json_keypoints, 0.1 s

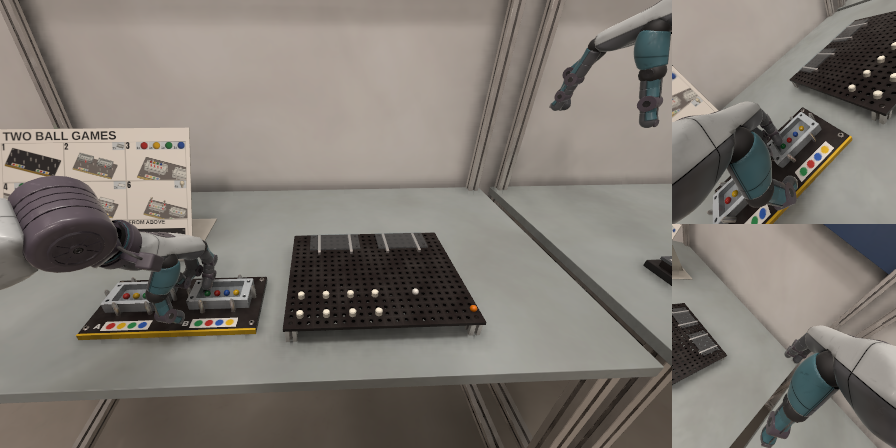R 602 -676 1138, 0 0 -100, 100 0 0, 119, tips 21 -14 152, 30 130 154, 6 130 155. L 738 37 843, 0 -1 -100, -80 60 0, 39, tips 22 -17 145, 22 -99 147, 9 -54 93. Base. Head -23 31. Camera 262 -35 1246, 79 -34 -52, -39 -92 0
{"right": {"points": [602.2, -675.5, 1257.9, 532.9, -675.8, 1137.8, 671.9, -675.8, 1138.0], "thumb": [21.3, -13.6, 151.9], "index": [29.9, 129.6, 153.6], "middle": [5.8, 130.3, 154.5]}, "left": {"points": [738.3, 38.1, 962.7, 714.2, 55.1, 842.7, 761.5, 19.4, 842.8], "thumb": [22.1, -17.0, 145.4], "index": [22.1, -99.2, 146.7], "middle": [8.6, -54.2, 92.5]}, "base": [0.0, 0.0, 0.000], "head": [-0.405, 0.543]}

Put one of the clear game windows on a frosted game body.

{"right": {"points": [602.4, -675.7, 1257.7, 533.0, -676.0, 1137.6, 672.0, -676.1, 1137.8], "thumb": [21.2, -13.5, 151.9]}, "left": {"points": [738.4, 35.9, 972.7, 713.6, 52.1, 852.7, 762.4, 17.9, 852.8], "thumb": [22.2, -16.9, 145.4], "index": [22.1, -99.4, 146.7], "middle": [8.6, -54.2, 92.6]}, "base": [-0.1, 0.0, 0.000]}
